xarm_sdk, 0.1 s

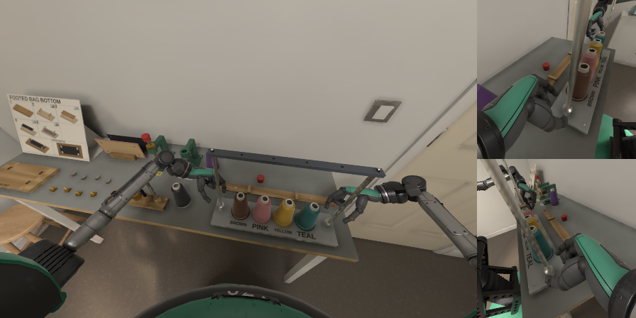R 371 -315 75, -50 54 -68, 72 69 2, 33, tips 15 14 125, 15 80 125, 6 44 74, -10 40 66, -21 39 59. L 411 113 78, -42 -37 -83, -66 75 0, 33, tips 15 -14 124, 15 -80 125, 6 -44 74, -10 -40 66, -21 -39 59. Base. Head 4 44. Camera 90 6 595, 71 5 -71, 7 -100 0
right.set_servo_cartesian([370.9, -315.0, 75.1, 178.6, -47.2, 134.7])
right.set_gripper_position(289)
right.move_thumb(15.2, 14.1, 124.5)
right.move_index(14.9, 79.7, 125.1)
right.move_middle(6.5, 43.8, 74.1)
right.move_ring(-9.8, 40.1, 66.1)
right.move_little(-21.3, 39.2, 59.4)
left.set_servo_cartesian([410.8, 112.8, 78.1, -179.9, -33.7, -138.6])
left.set_gripper_position(288)
left.move_thumb(15.2, -14.1, 124.4)
left.move_index(15.4, -79.6, 125.1)
left.move_middle(6.0, -43.8, 74.0)
left.move_ring(-9.8, -39.9, 65.8)
left.move_little(-21.1, -39.3, 59.5)
base.move(0.0, 0.0, 0.0)
head.move(4.0, 44.0)

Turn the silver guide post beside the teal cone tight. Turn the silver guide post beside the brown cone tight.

right.set_servo_cartesian([363.5, -309.0, 59.7, 178.6, -47.2, 134.7])
right.set_gripper_position(246)
right.move_thumb(15.2, 18.1, 124.5)
right.move_index(14.9, 75.7, 125.1)
right.move_middle(6.5, 43.5, 73.5)
right.move_ring(-9.8, 40.3, 65.8)
right.move_little(-21.0, 39.3, 59.0)
left.set_servo_cartesian([404.8, 107.3, 63.3, -179.9, -33.7, -138.6])
left.set_gripper_position(249)
left.move_thumb(15.2, -18.1, 124.4)
left.move_index(15.4, -76.1, 125.1)
left.move_middle(5.8, -43.9, 73.8)
left.move_ring(-9.9, -40.4, 65.5)
left.move_little(-21.7, -39.4, 59.1)
base.move(0.0, 0.1, 0.0)
